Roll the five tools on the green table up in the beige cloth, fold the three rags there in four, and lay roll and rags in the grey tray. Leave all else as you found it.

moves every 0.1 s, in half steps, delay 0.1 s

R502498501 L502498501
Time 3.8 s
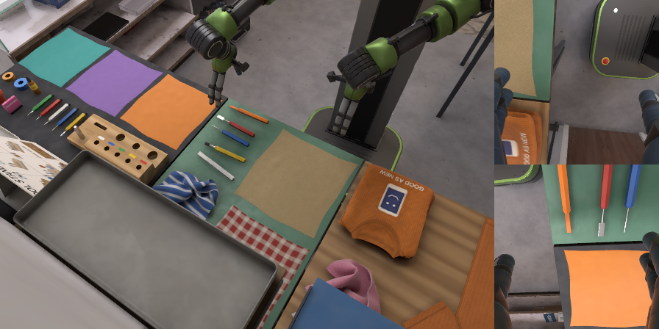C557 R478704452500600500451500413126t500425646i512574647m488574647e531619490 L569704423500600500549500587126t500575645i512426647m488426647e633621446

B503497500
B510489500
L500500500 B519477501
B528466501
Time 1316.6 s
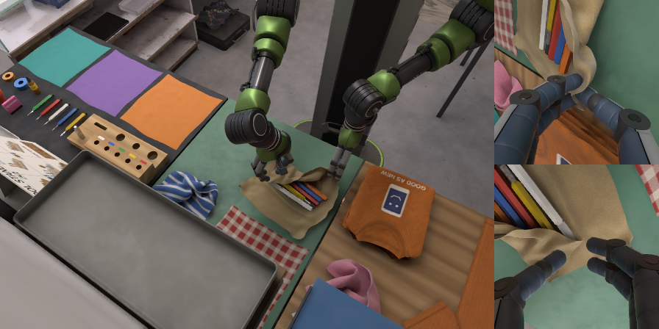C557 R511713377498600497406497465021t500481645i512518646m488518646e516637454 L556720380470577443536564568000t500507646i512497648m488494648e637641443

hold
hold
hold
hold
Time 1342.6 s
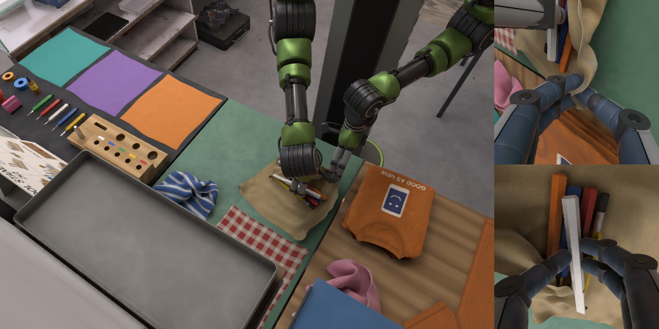C557 R533726372499600498451498413008t500486646i512511647m488511647e524638439 L556720380470577443536564568000t500506646i512497648m488494648e639649444

hold
hold
hold
hold
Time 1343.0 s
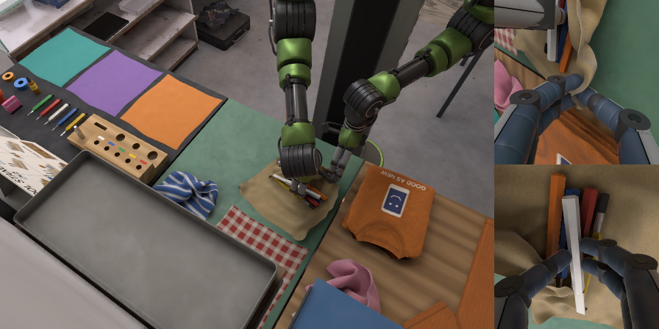C557 R533726372499600498451498413008t500486646i512511647m488511647e524638438 L556720380470577443536564568000t500506646i512497648m488494648e639649444

Rt500508497i500494498m500494498
Rt500501500i500499500m500499500
Rt500498500i500502500m500502500
Rt500497500i500503500m500503500
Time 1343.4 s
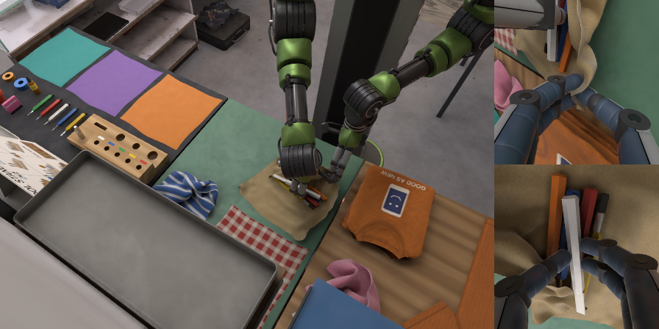C557 R533726372499600498451498413010t500485646i512512647m488512648e524638438 L556720380470577443536564568000t500506646i512497648m488494648e639649444

Rt500496500i500504500m500504500
Rt500495500i500506500m500507500
Rt500496499i500504499m500506499
Rm500506499
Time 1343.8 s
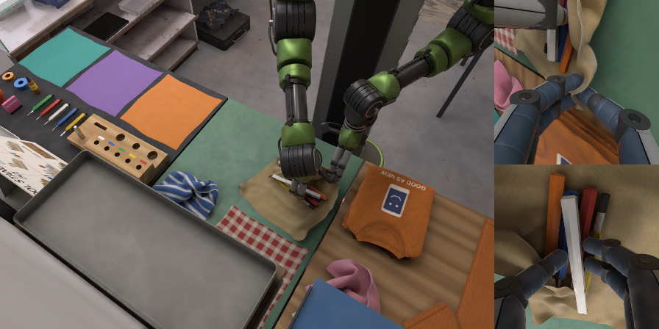C557 R533726372499600498451498413019t500480646i512517647m488516647e524638438 L556720380470577443536564568000t500506646i512497648m488494648e639649444

Rt500501499m500503499
Rm500499500
hold
hold
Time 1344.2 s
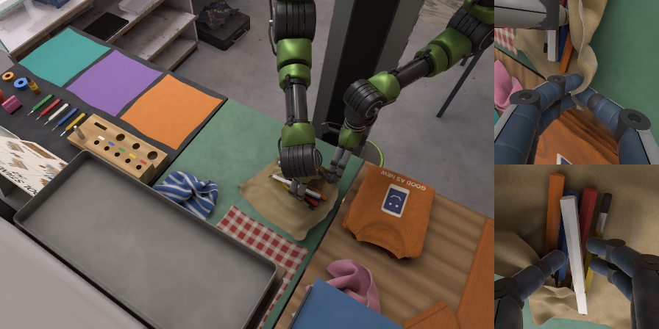C557 R533726372499600498451498413022t500480645i512518646m488519646e524638438 L556720380470577443536564568000t500506646i512497648m488494648e639649444

hold
hold
R500484503
R500472503499502502500
R500464503497504500500
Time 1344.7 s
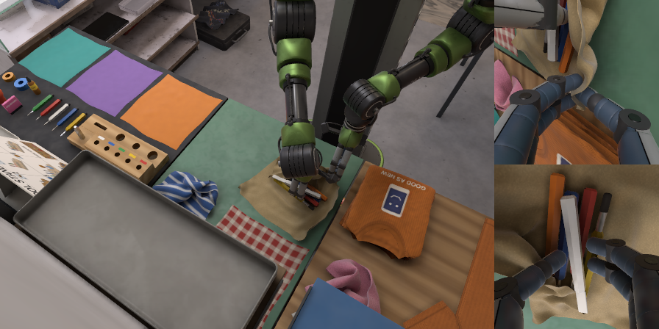C557 R533724372498600498451498413021t500481645i512518646m488518647e524639440 L556720380470577443536564568000t500506646i512497648m488494648e639649444

R500468503497508500500
R498474506498516499500
R494480508498526499500
R488484513500534497500
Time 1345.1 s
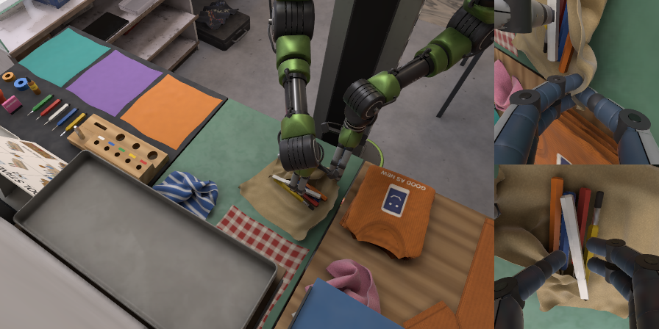C557 R532719373498600497443496418021t500481645i512518646m488518647e524641444 L556720380470577443536564568000t500506646i512497648m488494648e639649444

R482486517500536497500
R479486521498538496500
R475490526497536498500
R473490529497536498500
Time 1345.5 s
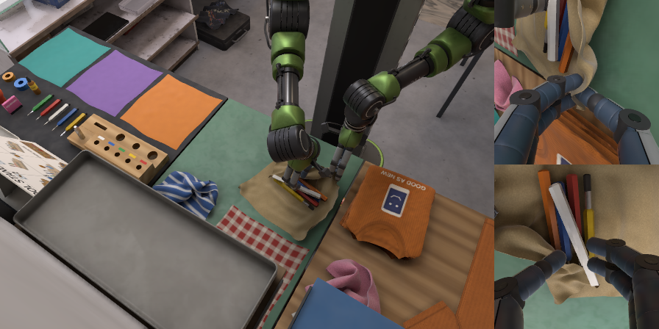C557 R529717376499600496427497432021t500481645i512518646m488518647e522644451 L556720380470577443536564568000t500506646i512497648m488494648e639649444

R470492530500536497500
R468492529500538497500
R470494530500538497500
R471496528498536499500
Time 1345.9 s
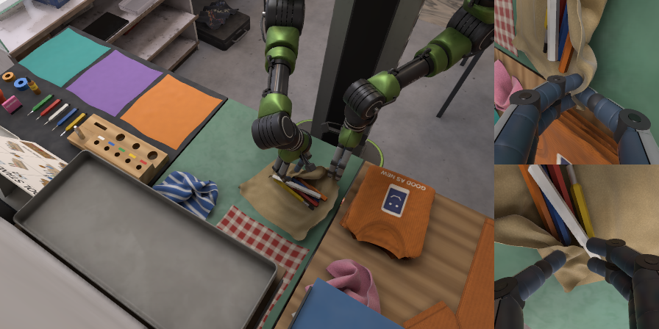C557 R523716381500600496413498450021t500481645i512518646m488518647e520647459 L556720380470577443536564568000t500506646i512497648m488494648e639649444

R474496528498536496500
R476498525499536494500
R477498523500538493500
R480500520500540493500
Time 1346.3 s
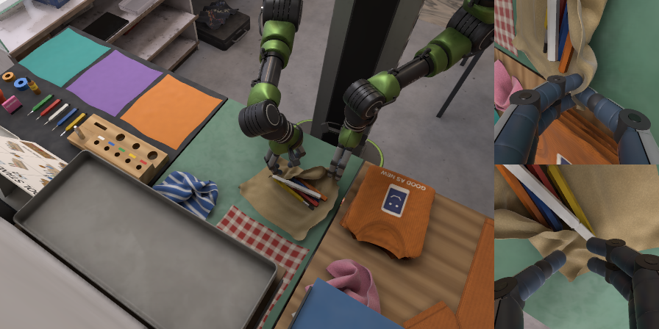C557 R519715385502600495405501470021t500481645i512518646m488518647e519649466 L556720380470577443536564568000t500506646i512497648m488494648e639649444

R480500520499540492500
R480500520499540492500
R481500521499540492500
R481502521499540492500
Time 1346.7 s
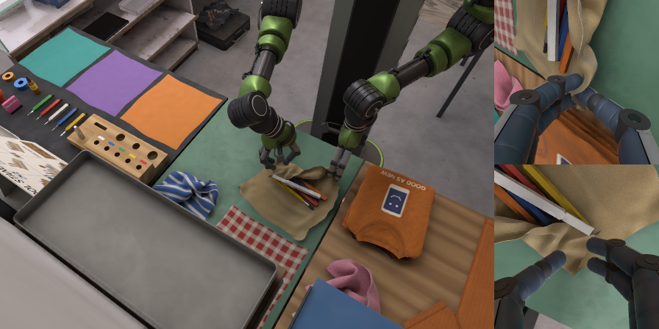C557 R516715388506600494400506494021t500481645i512518646m488518647e520650472 L556720380470577443536564568000t500506646i512497648m488494648e639649444

R484502521499540492500
R484502518500540490500
R484504518500538493500
R489502512499526494500
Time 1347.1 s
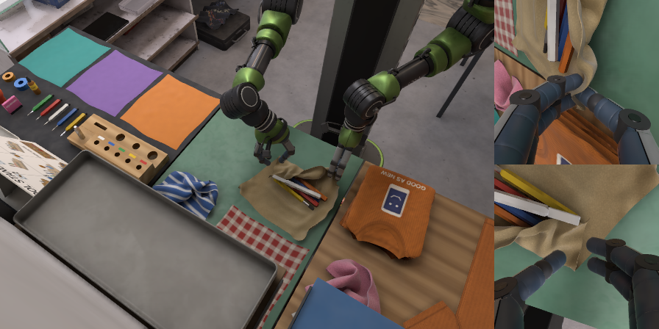C557 R513716391510599492402511518021t500481645i512518646m488518647e521651478 L556720380470577443536564568000t500506646i512497648m488494648e639649444

R494502508500514497500
R500500503
hold
hold
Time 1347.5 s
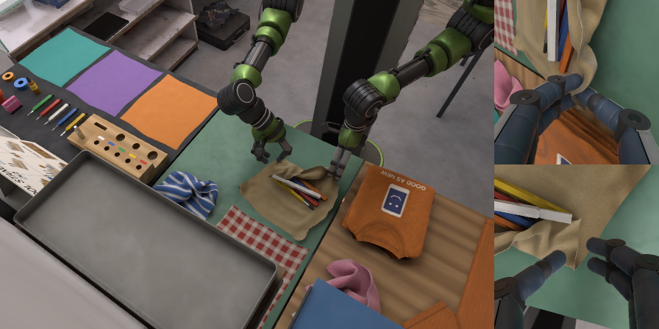C557 R512716392511599492404513524021t500481645i512518646m488518647e521651480 L556720380470577443536564568000t500506646i512497648m488494648e639649444

R501504498498506493500t500495500i500505500m500505500
R501510498496514485500
R501516496496520479500
R501516496497520478500
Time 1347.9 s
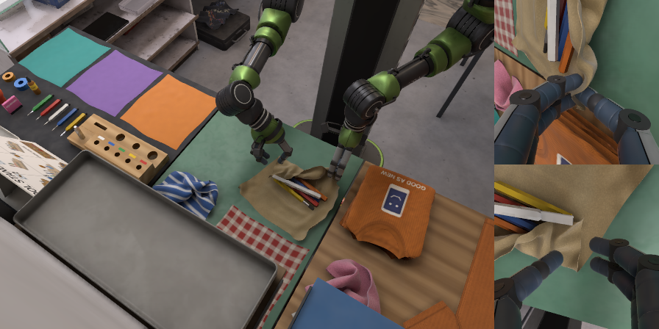C557 R512718391517598489407520530029t500476645i512522646m488522647e521651480 L556720380470577443536564568000t500506646i512497648m488494648e639649444

R501516496497520478500
R500516497495520476500
R501518498494522478500
R500518500496520479500
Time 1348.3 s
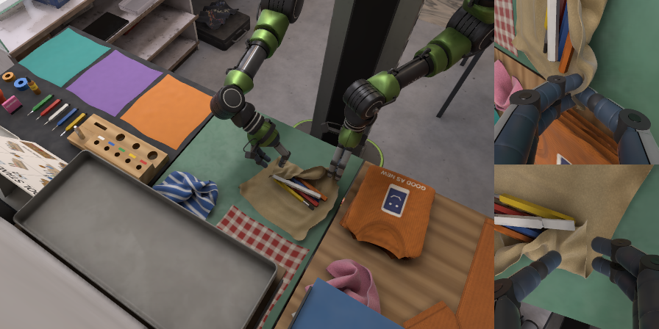C557 R512721390528595485413531539030t500476645i512523646m488523647e520651479 L556720380470577443536564568000t500506646i512497648m488494648e639649444

R502518501496514485500
R503516500
R503516500
R503516500
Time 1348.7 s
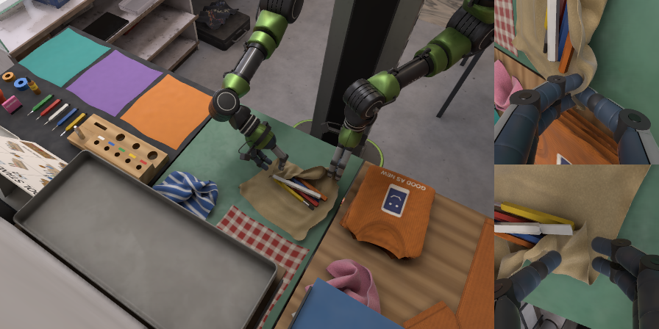C557 R513724390534592481420539545030t500476645i512523646m488523647e520651479 L556720380470577443536564568000t500506646i512497648m488494648e639649444

R502516501
R502516501
R502510501
hold
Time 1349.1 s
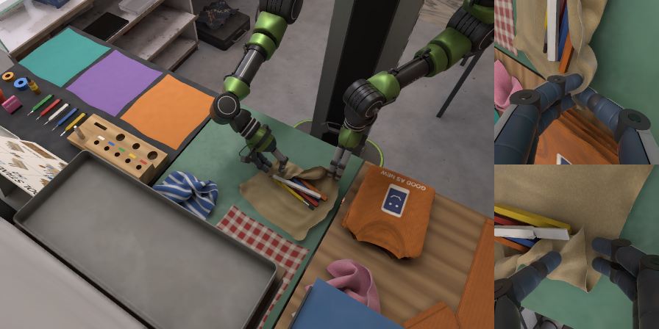C557 R513727390534592481420539545030t500476645i512523646m488523647e519651478 L556720380470577443536564568000t500506646i512497648m488494648e639649444

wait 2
Rt500504500i500495500m500495500
R502500501
Rm500495500
Rt500504500i500495500m500495500
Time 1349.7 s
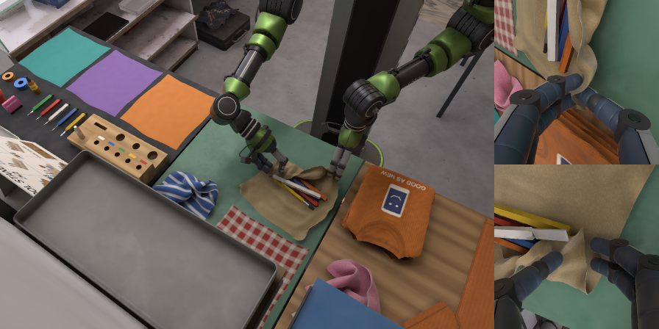C557 R513727390534592481420539545024t500479645i512519646m488519647e519651478 L556720380470577443536564568000t500506646i512497648m488494648e639649444

Rt500504500i500495500m500495500
Rm500495500
Rt500504500i500495500m500495500
Rt500504500i500495500m500495500
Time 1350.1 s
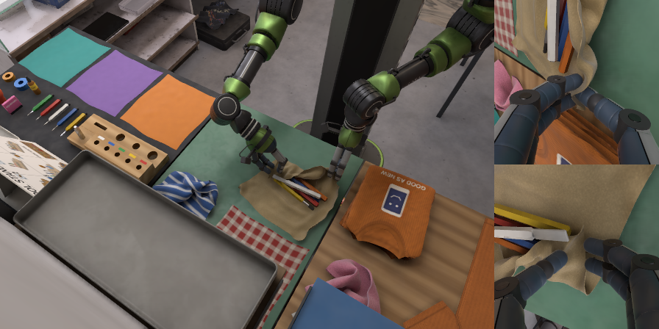C557 R513727390534592481420539545015t500483645i512515646m488514647e519651478 L556720380470577443536564568000t500506646i512497648m488494648e639649444

Ri500495500m500495500
Rt500504501i500495500m500495500
Rt500504501i500495500m500495500
Rt500504500i500495500m500495500
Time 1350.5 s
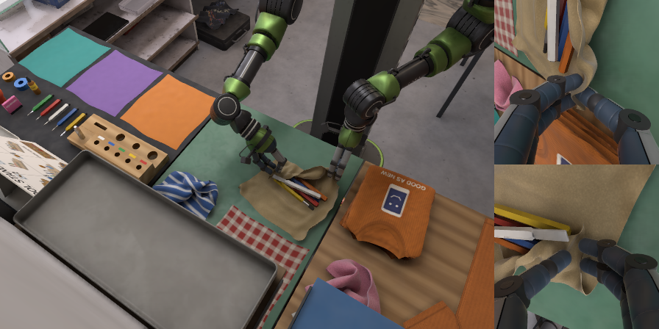C557 R513727390534592481420539545005t500487645i512509647m488508647e519651478 L556720380470577443536564568000t500506646i512497648m488494648e639649444

Rt500506500i500495500m500495500
Rt500506500i500495500m500494500
Rt500505500i500495500
Rt500506500i500496500
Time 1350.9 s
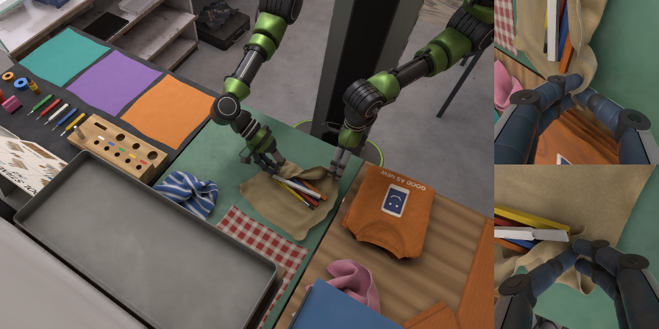C557 R513727390534592481420539545000t500492646i512504647m488504647e519651478 L556720380470577443536564568000t500506646i512497648m488494648e639649444

Rt500504498i500497498m500496498
Rt500510495i500492496m500491496
Rt500515492i500488494m500487494
Rt500517491i500487494m500486493
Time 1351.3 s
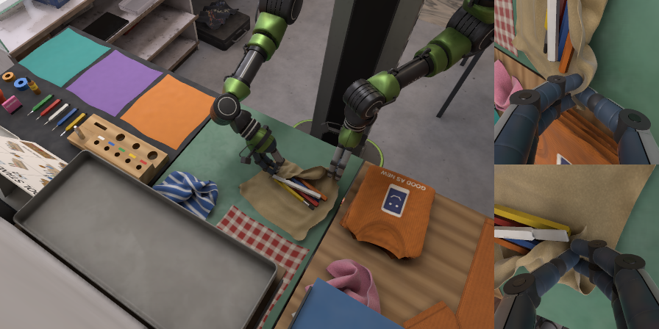C557 R513727390534592481420539545000t500495646i512502647m488502647e519651478 L556720380470577443536564568000t500507646i512497648m488494648e639649444

Rt500516492
hold
hold
hold
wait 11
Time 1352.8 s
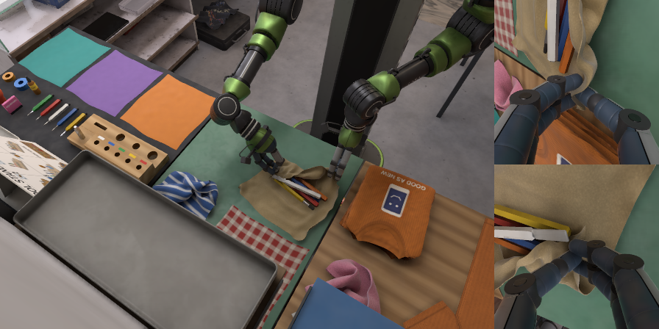C557 R513727390534592481420539545000t500497645i512501646m488501647e519651478 L556720380470577443536564568000t500506646i512497648m488494648e639649444

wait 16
R502500501
hold
hold
R502500501
hold
R502500501
R503500500
hold
hold
R502500501
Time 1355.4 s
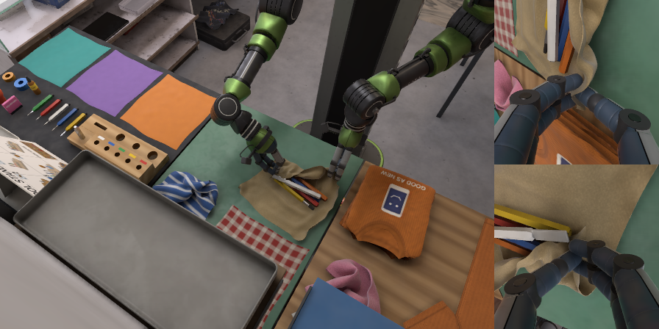C557 R514728389534592481420539545000t500497645i512501646m488501647e519651478 L556720380470577443536564568000t500506646i512497648m488494648e639649444

hold
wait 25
R500498503
R500496507502500504500
R497492510504500505500
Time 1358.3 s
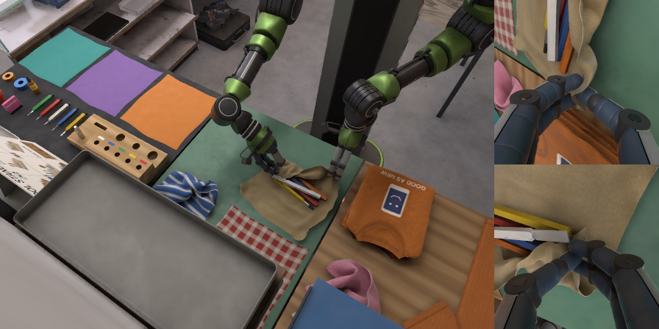C557 R514728389534592481420539545000t500497645i512501646m488501647e519651478 L556720380470577443536564568000t500506646i512497648m488494648e639649444

R499490512504500508500
R499488512504500508500
R498488509504500508500
R498486509504500508500
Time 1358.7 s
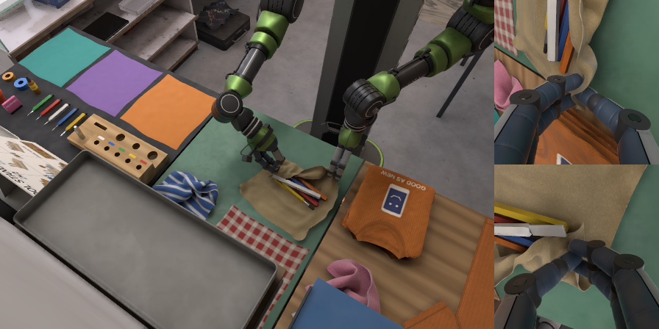C557 R513726391530594483418534546000t500497645i512501646m488501647e521651480 L556720380470577443536564568000t500506646i512497648m488494648e639649444

R497484508504500508500
R497484508504500508500
R498482506504500508500
R499484504504500508500
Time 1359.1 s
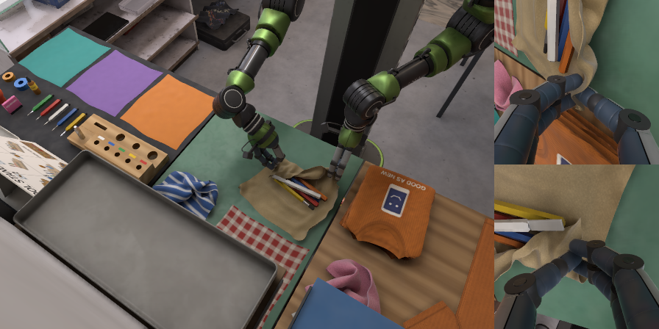C557 R512724392525596486417529547000t500497645i512501646m488501647e522651482 L556720380470577443536564568000t500506646i512497648m488494648e639649444

R500486503504500505500t500498501i500503501m500503500
Ri500503500m500504500
Rt500498500i500503500
hold
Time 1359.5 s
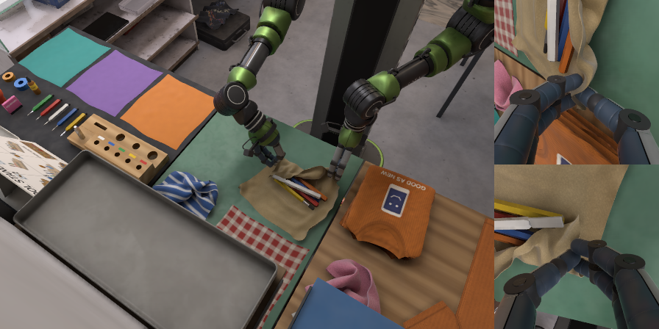C557 R512722393523597488416526547000t500495646i512504647m488504647e522651483 L556720380470577443536564568000t500506646i512497648m488494648e639649444

Rt500501499i500500499m500500499
Rt500502499i500498499m500498499
Rt500503499
Ri500497499m500497499
hold
Ri500498499m500498499
Ri500498500
hold
hold
Rt500501499i500499499
Rm500499500
hold
Rt500503499i500498499m500498499
hold
hold
Rt500502499
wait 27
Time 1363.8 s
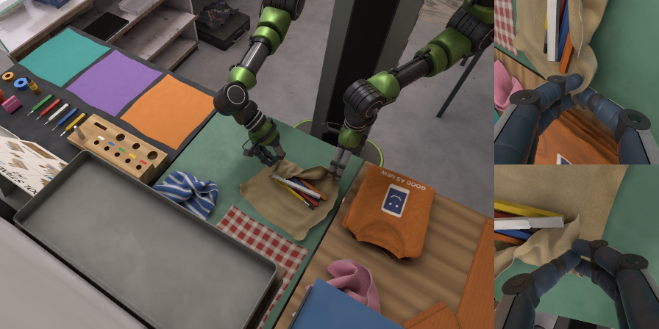C557 R512722393523597488416526547000t500495645i512504646m488504646e522651483 L556720380470577443536564568000t500506646i512497648m488494648e639649444

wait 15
R497498500499486504500
R496494499497472510500t500495501i500505501m500505501
R495492496496462515500t500483501i500517501m500517501
R496492495496460515500t500476501i500523501m500523501
R495494496499460514500t500480500i500520500m500520500
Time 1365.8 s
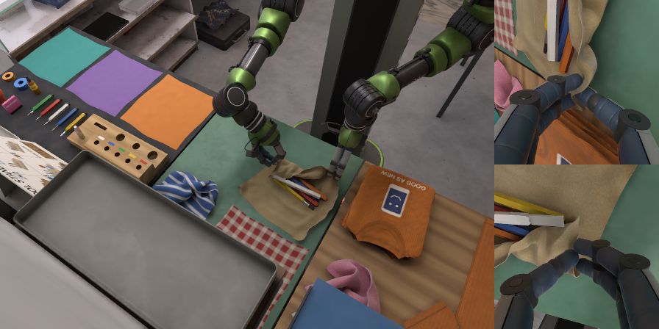C557 R511721392519598489408521533008t500487646i512512647m488512647e521651479 L556720380470577443536564568000t500506646i512497648m488494648e639649444

R495496496499460514500
R495496496496460515500
R495496496496460515500
R498496496496460515500
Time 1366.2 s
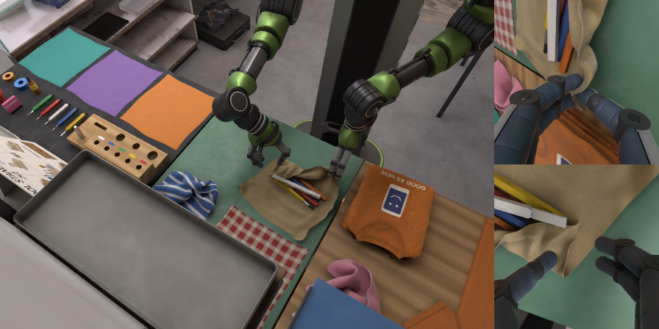C557 R510721392512599492401513510039t500471645i512527647m488528647e519651475 L556720380470577443536564568000t500506646i512497648m488494648e639649444

R498496496499460514500
R498498499499458514500
R498498496499458514500
R497498498496460515500
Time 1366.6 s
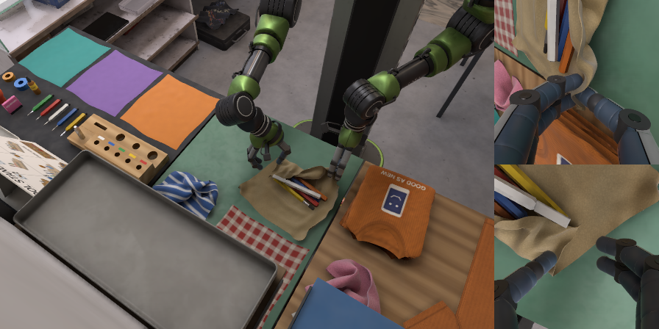C557 R509720391506600492401504485040t500471645i512528647m488528647e519650471 L556720380470577443536564568000t500506646i512497648m488494648e639649444

R500500497498460513500
R500500497499462512500
R500500497500464510500
R500502497500466510500
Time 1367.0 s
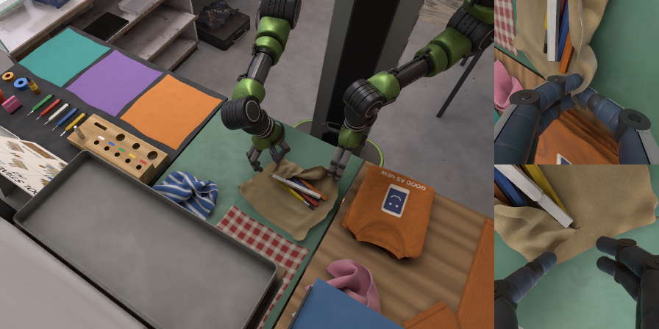C557 R509721390500600492408497462040t500471645i512528647m488528647e518649469 L556720380470577443536564568000t500506646i512497648m488494648e639649444

R500504497501466508500
R502508497501466508500
R501508496500466507500
R501510498500466507500
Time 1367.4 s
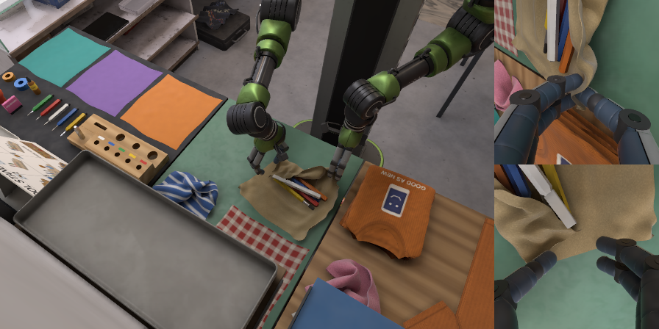C557 R509722389496600492418492444040t500471645i512528647m488528647e518649466 L556720380470577443536564568000t500506646i512497648m488494648e639649444

R501510498501466508500
R503512500501466508500
R501510498501468508500
R503512500503476502500
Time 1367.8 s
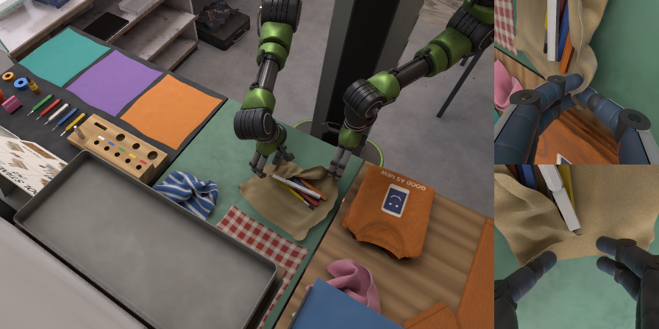C557 R509724389493599491431489428040t500471645i512528647m488528647e519648463 L556720380470577443536564568000t500506646i512497648m488494648e639649444

R501512498506486499500
R500516500508492496500
R500518500509496494500
R500518500509496492500
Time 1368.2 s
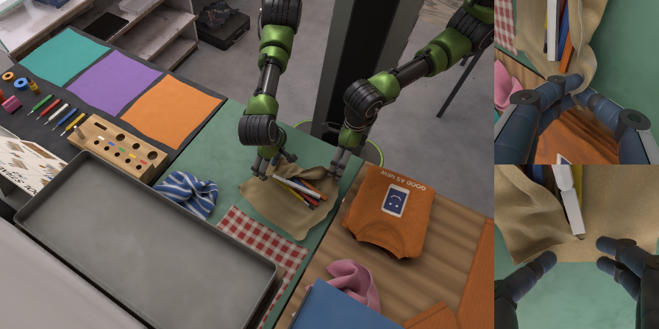C557 R509726388494600493438491422040t500471645i512528647m488528647e519648460 L556720380470577443536564568000t500506646i512497648m488494648e639649444

R502518501508498493500
R500512500505498496500
hold
hold
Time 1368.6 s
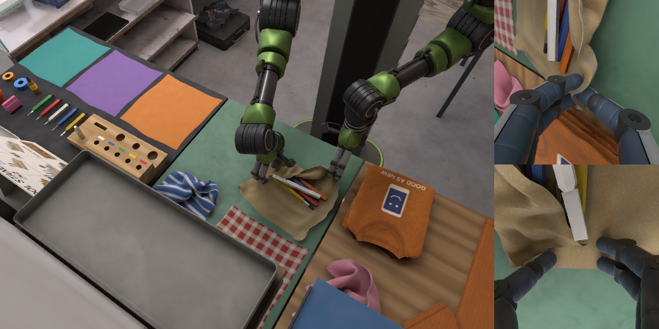C557 R509729388498600498439497421040t500471645i512528647m488528647e517646455 L556720380470577443536564568000t500506646i512497648m488494648e639649444

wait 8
R500500503t500501500i500499500m500499500
R502500504t500505500i500495500m500495500
hold
R504500505t500505500i500495500m500495500
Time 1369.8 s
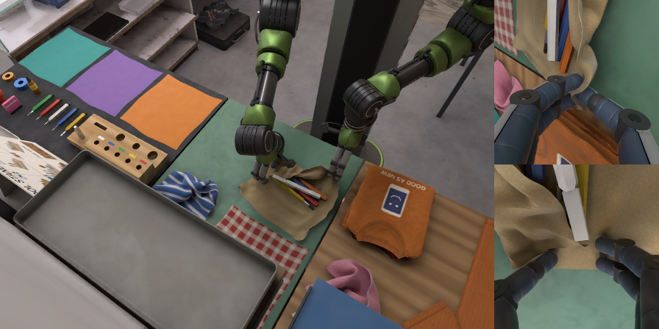C557 R509729388498600498439498421034t500474645i512525647m488525647e517646455 L556720380470577443536564568000t500506646i512497648m488494648e639649444

R504500505t500505500i500495500m500495500
R502500507t500505500i500495500m500495500
R502500507t500504500i500495500m500495500
Rt500504500i500495500m500495500
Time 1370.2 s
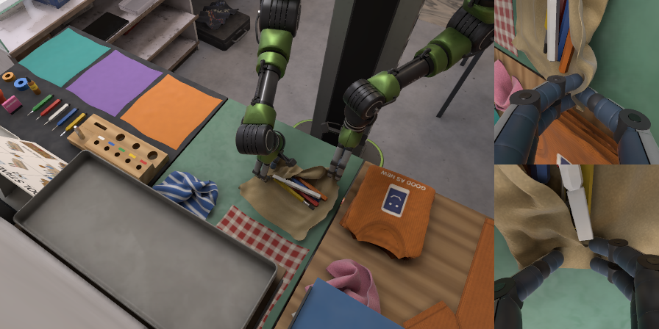C557 R510729389498600498439498421023t500479645i512519647m488519647e517646456 L556720380470577443536564568000t500506646i512497648m488494648e639649444

R504500505t500504500i500495500m500495500
R504500505t500504500i500495500m500495500
R505500506t500504500i500495500m500495500
Rt500504501i500495500m500494500
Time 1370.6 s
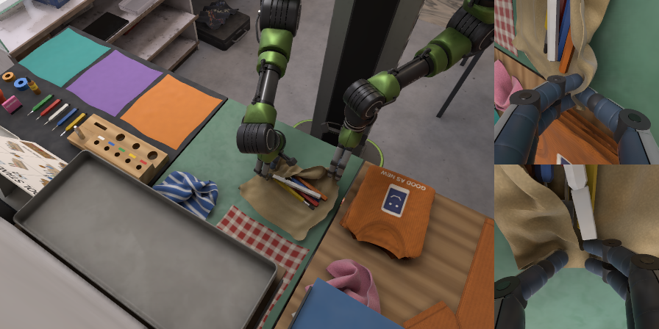C557 R510729390498600498439497421014t500483645i512515647m488515647e518646457 L556720380470577443536564568000t500506646i512497648m488494648e639649444

R505498506t500504501i500495500m500494500
Rt500504500i500495500m500494500
R506500505t500506500i500494500m500494500
R505500504t500506500i500494500m500494500
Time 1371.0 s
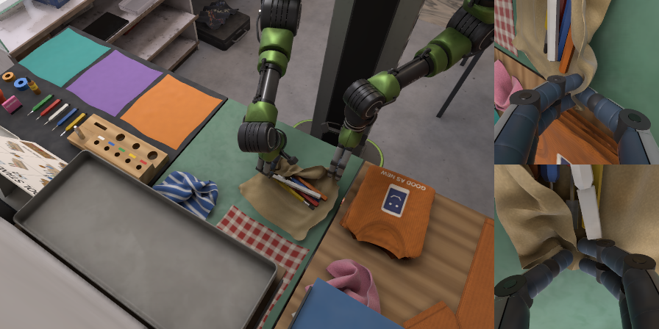C557 R511729391498600498439497421002t500489646i512508647m488508647e518647458 L556720380470577443536564568000t500506646i512497648m488494648e639649444

R508500503t500505500i500494500m500494500
R506500505t500506500i500494500m500494500
R508500503t500506499
R505500504t500503499i500498499m500497499
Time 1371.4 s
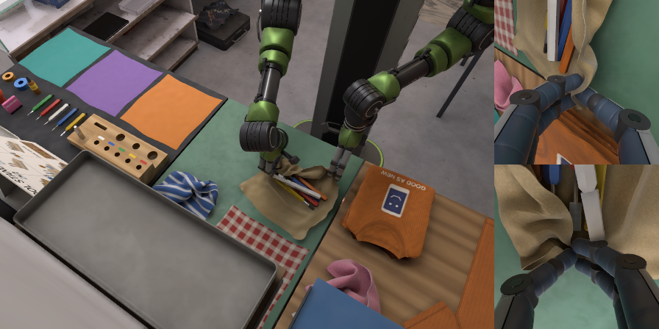C557 R512729391498600498439497421000t500492647i512504648m488504648e518647459 L556720380470577443536564568000t500506646i512497648m488494648e639649444

Rt500509496i500492496m500491496
Rt500514493i500488494m500487494
Rt500518490i500485492m500484492
Rt500518491i500485493
